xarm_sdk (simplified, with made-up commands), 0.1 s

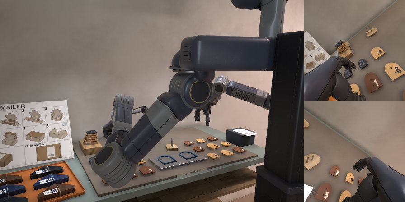R 573 -69 164, 1 0 -100, 99 11 1, 82, tips 15 -1 125, 24 95 126, 6 98 125, -10 40 66, -22 39 59. L 427 393 118, 2 1 -100, -97 -25 -2, 72, tips 15 -5 125, 23 -92 126, 6 -92 125, -10 -40 65, -21 -39 59. Base. Camera -574 486 497, 96 -23 -18, -23 -97 1
right.set_servo_cartesian([573.4, -68.8, 163.9, 179.3, 0.2, 96.6])
right.set_gripper_position(728)
right.move_thumb(15.2, -1.1, 124.7)
right.move_index(24.0, 94.7, 125.6)
right.move_middle(6.1, 97.5, 125.3)
right.move_ring(-9.8, 40.4, 65.6)
right.move_little(-21.5, 39.0, 59.3)
left.set_servo_cartesian([427.3, 392.8, 118.0, -178.9, 0.1, -75.8])
left.set_gripper_position(637)
left.move_thumb(15.0, -5.2, 125.0)
left.move_index(23.3, -92.1, 126.1)
left.move_middle(6.1, -92.2, 125.3)
left.move_ring(-9.8, -40.0, 65.4)
left.move_little(-20.9, -39.2, 59.0)
base.move(0.0, 0.0, 0.0)

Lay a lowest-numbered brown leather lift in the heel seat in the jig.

right.set_servo_cartesian([582.2, -21.0, 144.2, 178.9, 0.2, 92.6])
right.set_gripper_position(747)
right.move_thumb(15.2, -2.9, 124.2)
right.move_index(24.1, 96.8, 125.0)
right.move_middle(5.8, 96.8, 125.3)
right.move_ring(-9.8, 40.7, 66.2)
right.move_little(-20.5, 38.4, 59.7)
left.set_servo_cartesian([436.8, 384.2, 78.1, -178.8, 0.1, -75.8])
left.set_gripper_position(689)
left.move_thumb(15.2, 0.0, 124.7)
left.move_index(23.9, -93.0, 125.5)
left.move_middle(6.1, -92.9, 125.3)
left.move_ring(-9.8, -40.8, 66.4)
left.move_little(-20.5, -38.7, 60.0)
base.move(0.1, 0.0, 0.0)
